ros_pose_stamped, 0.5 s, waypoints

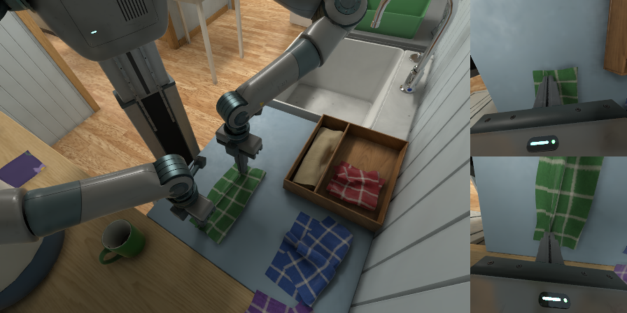R 501 -80 16, 0 1 -100, 92 39 0, 2. L 422 121 17, 0 0 -100, 92 39 0, 2. Base. Camera 802 -78 669, -54 25 -81, 55 83 -11
right_pose: {position: {x: 0.5005, y: -0.0800, z: 0.0155}, orientation: {x: -0.554, y: -0.833, z: -0.003, w: 0.002}}
right_gripper: {position: 0.0021}
left_pose: {position: {x: 0.4220, y: 0.1210, z: 0.0170}, orientation: {x: 0.554, y: 0.833, z: -0.001, w: 0.002}}
left_gripper: {position: 0.0019}
base: {forward: 0.0000, left: 0.0000, turn_left: 0.000}

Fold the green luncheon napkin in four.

right_pose: {position: {x: 0.5007, y: -0.0802, z: 0.0159}, orientation: {x: -0.554, y: -0.833, z: -0.003, w: 0.002}}
right_gripper: {position: 0.0030}
left_pose: {position: {x: 0.4213, y: 0.1207, z: 0.0147}, orientation: {x: 0.554, y: 0.832, z: 0.000, w: 0.002}}
left_gripper: {position: 0.0000}
base: {forward: 0.0001, left: 0.0000, turn_left: -0.001}
